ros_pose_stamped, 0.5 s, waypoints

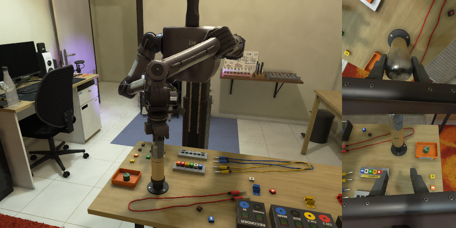R 458 19 207, 66 24 -71, 34 -94 0, 44. L 644 90 165, 0 0 -100, 74 67 0, 48. Base. Camera 1293 427 607, -85 -38 -38, -41 91 1
right_pose: {position: {x: 0.4577, y: 0.0193, z: 0.2074}, orientation: {x: -0.911, y: -0.160, z: -0.375, w: 0.068}}
right_gripper: {position: 0.0444}
left_pose: {position: {x: 0.6439, y: 0.0901, z: 0.1647}, orientation: {x: 0.404, y: 0.915, z: -0.002, w: 0.001}}
left_gripper: {position: 0.0481}
base: {forward: 0.0000, left: 0.0000, turn_left: 0.000}

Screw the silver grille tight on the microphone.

right_pose: {position: {x: 0.4578, y: 0.0185, z: 0.2068}, orientation: {x: -0.911, y: -0.161, z: -0.374, w: 0.064}}
left_pose: {position: {x: 0.6438, y: 0.0911, z: 0.1627}, orientation: {x: 0.776, y: 0.631, z: -0.004, w: -0.004}}
left_gripper: {position: 0.0385}
base: {forward: -0.0005, left: -0.0001, turn_left: 0.000}
